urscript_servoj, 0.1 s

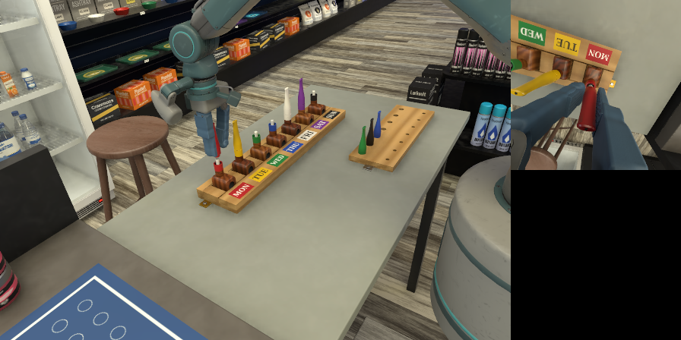R joints -27 47 79 1 53 10, 610 297 127, -1 1 -100, -28 96 1, 19. Torso joints 248. Base. Camera -75 642 559, 69 -47 -55, -60 -80 -8
servoj([-0.4669, 0.8243, 1.3873, 0.0189, 0.9329, 0.1666])
rq_move(200)
set_torso([0.248])
set_base([0.000, 0.000, 0.0000])

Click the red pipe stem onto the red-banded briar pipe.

servoj([-0.4656, 0.8265, 1.3837, 0.0195, 0.9301, 0.1645])
rq_move(255)
set_base([0.000, 0.000, 0.0002])
